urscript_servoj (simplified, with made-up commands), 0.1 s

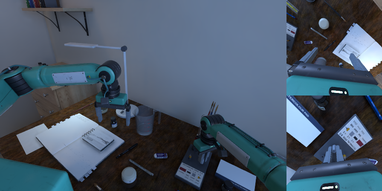R joints 84 74 -92 99 87 -82 -7, 546 -489 48, 1 0 -100, -54 84 -1, 13. L joints 102 6 -83 93 -77 98 -91, 492 -96 251, 0 0 -100, 0 100 0, 110. Torso joints 511. Base. Camera 11 -314 650, 86 17 -48, 20 -98 1
right: servoj([1.4732, 1.2875, -1.6089, 1.7345, 1.5139, -1.4310, -0.1238])
right: rq_move(225)
left: servoj([1.7850, 0.1038, -1.4469, 1.6249, -1.3498, 1.7024, -1.5919])
left: rq_move(0)
set_torso([0.511])
set_base([0.000, 0.000, 0.0000])

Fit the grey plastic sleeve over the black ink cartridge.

right: servoj([1.5150, 1.2950, -1.5711, 1.7435, 1.5386, -1.5072, -0.1259])
right: rq_move(254)
set_base([0.000, 0.000, 0.0003])
